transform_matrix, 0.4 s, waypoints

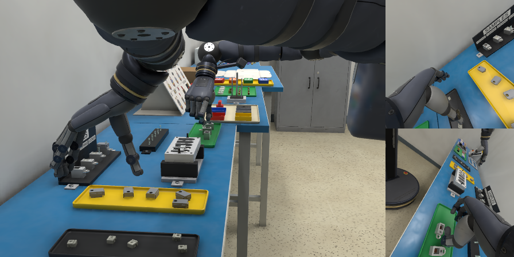R 541 -259 52, 0 0 -100, -17 98 0, 22, tips 17 21 106, 17 72 108, 6 44 74, -10 40 66, -21 39 59. L 477 273 109, 0 0 -100, -94 -33 0, 96, tips 15 12 123, 21 -106 124, 4 -106 125, -13 -107 122, -28 -104 102. Base. Camera 73 739 331, 44 -86 -26, -89 -45 -1
right matrix: -0.985 -0.174 0.005 0.541 -0.174 0.985 0.002 -0.259 -0.005 0.001 -1.000 0.052; gripper: 0.022; thumb: 0.017 0.021 0.106; index: 0.017 0.072 0.108; middle: 0.006 0.044 0.074; ring: -0.010 0.040 0.066; little: -0.021 0.039 0.059
left matrix: 0.327 -0.945 0.003 0.477 -0.945 -0.327 0.001 0.273 0.000 -0.003 -1.000 0.109; gripper: 0.096; thumb: 0.015 0.012 0.123; index: 0.021 -0.106 0.124; middle: 0.004 -0.106 0.125; ring: -0.013 -0.107 0.122; little: -0.028 -0.104 0.102
base: 0.000 0.000 0.000

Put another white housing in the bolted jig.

right matrix: -0.947 -0.322 0.006 0.545 -0.322 0.947 -0.003 -0.275 -0.005 -0.005 -1.000 0.029; middle: 0.006 0.044 0.075; little: -0.022 0.039 0.060
